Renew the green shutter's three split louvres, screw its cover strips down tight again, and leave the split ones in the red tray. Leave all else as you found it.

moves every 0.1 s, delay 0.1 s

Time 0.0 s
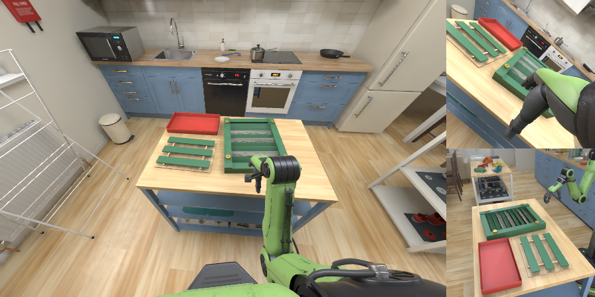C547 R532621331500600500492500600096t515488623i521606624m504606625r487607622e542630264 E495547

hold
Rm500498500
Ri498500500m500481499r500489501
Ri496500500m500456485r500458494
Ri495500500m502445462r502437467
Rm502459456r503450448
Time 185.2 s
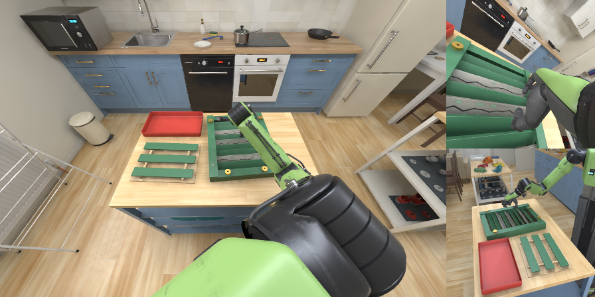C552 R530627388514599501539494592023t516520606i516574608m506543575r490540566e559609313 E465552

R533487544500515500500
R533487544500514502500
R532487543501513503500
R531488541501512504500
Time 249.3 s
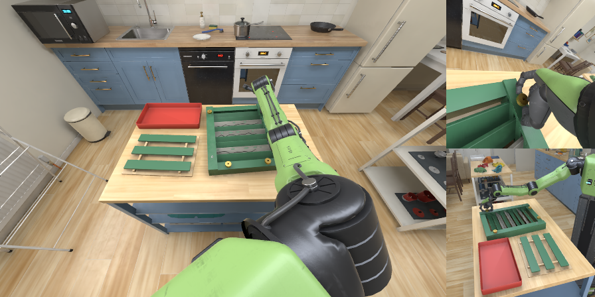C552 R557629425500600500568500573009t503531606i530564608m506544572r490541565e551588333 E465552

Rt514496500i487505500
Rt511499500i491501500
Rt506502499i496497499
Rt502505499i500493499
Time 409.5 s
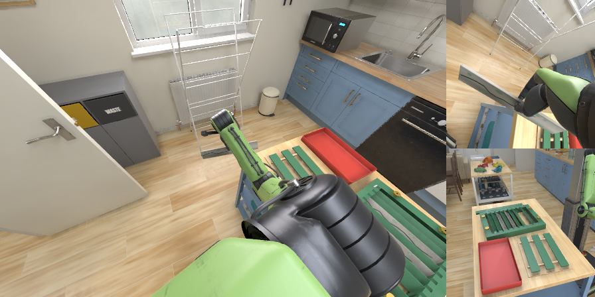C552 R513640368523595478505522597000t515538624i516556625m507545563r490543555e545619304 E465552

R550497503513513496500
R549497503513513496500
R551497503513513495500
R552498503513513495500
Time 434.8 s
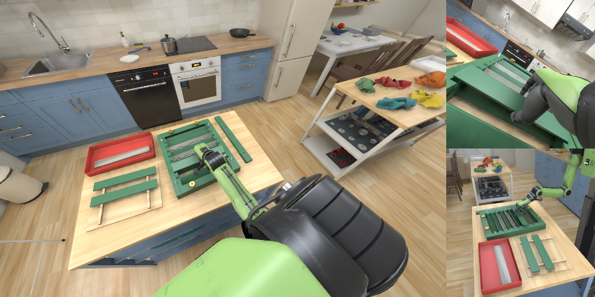C552 R470657363481595524456470585029t516517624i515578625m506544563r490542556e535631274 E465552

Rt500498500m500499503r500499503
Rm500500506r500499505
R500500501499500499500m500499507r500498506
R499499502495500496500m500500506r500499506
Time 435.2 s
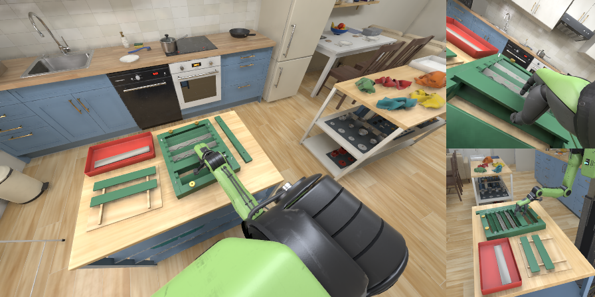C552 R470657363481595523456471585031t515515624i515579625m506544569r490541561e535631274 E465552

R497498504490500492500m500500505r500500505
R496496503488500490500
R497494502487500490500m500500502
R497493503489500491500r500500501
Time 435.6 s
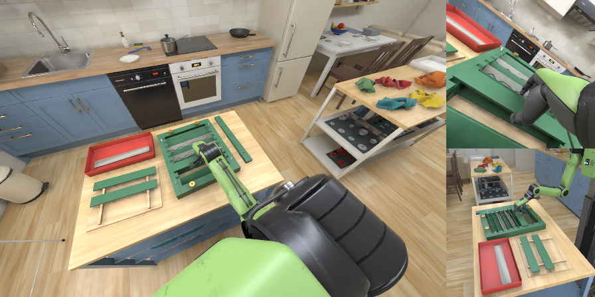C552 R469656363494599508454490588032t515515624i515579625m506543574r490541565e528629282 E465552

R497494505491500493500
R496497507
R496499508498501499500
R497503506
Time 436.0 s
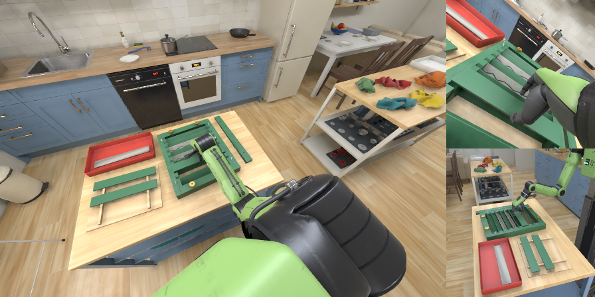C552 R468654366500600500454500589031t515515624i515579625m506543574r490540566e523627289 E465552

R500505503
R501504500502500501500
R502501499504500502500t499500500
R502500498504499502500
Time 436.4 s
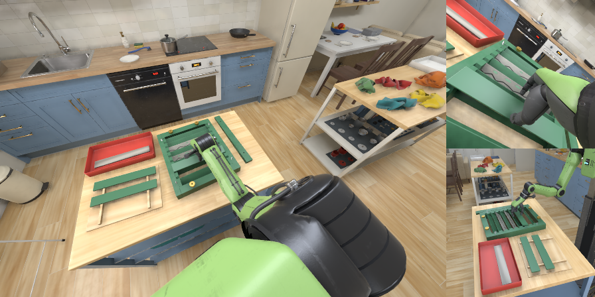C552 R468655367499600502454498589033t516514624i515579625m506543574r490540566e523627288 E465552

R502500497505499503500
R503500496507499504500
R503500495509499506500
R503500495509499506500
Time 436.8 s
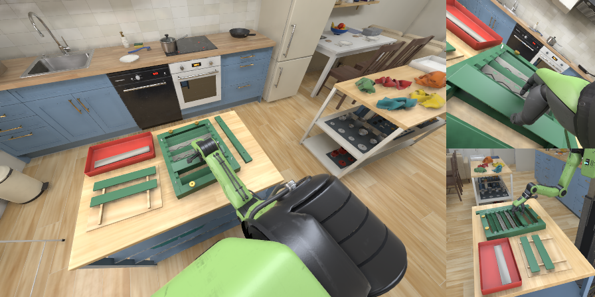C552 R469655365493599511453487587032t515514624i515579625m506543574r490540566e528629283 E465552

R503501495508499506500
R502502496506499505500
R501503497505499503500
R501502498
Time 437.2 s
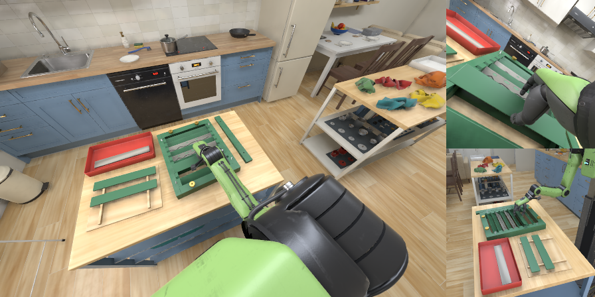C552 R469656364486597521454475585032t515514624i515579625m506543574r490540566e532631277 E465552

R501500499
R499494501496501498500t500501500
R498487502492502495500
R498481502489502492500
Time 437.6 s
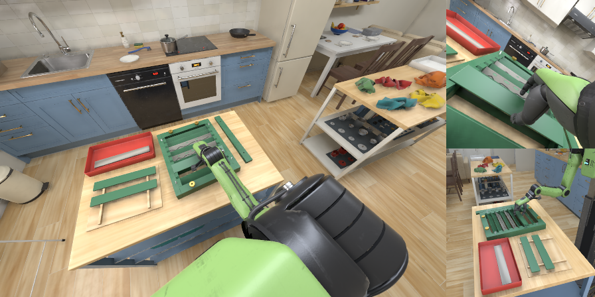C552 R469653364489598516454480587032t515515624i515579625m506543574r490540566e530630280 E465552

R499480500487501491500
R500486499491501494500
R500494499t500499500
hold
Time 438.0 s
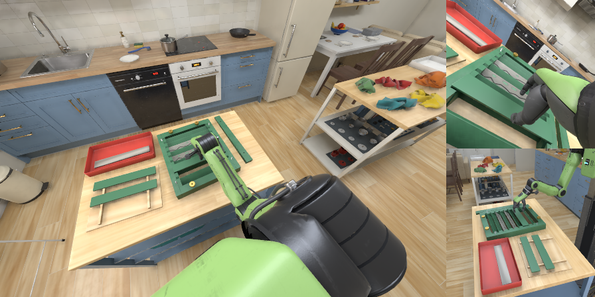C552 R470648363498600504454495589032t515515624i515579625m506543574r490540566e525628286 E465552

hold
R499506500498500499500t500498500i500502500
R499513500496501498500
R499517500496501498500
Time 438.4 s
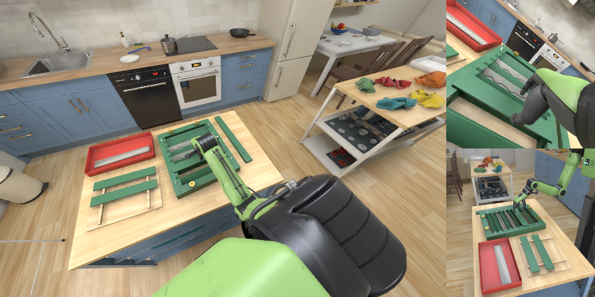C552 R470650363499600501454498589034t515513624i515580625m506543574r490540566e524628287 E465552

R500517500498500499500
R500514500
R500512499
R500508499
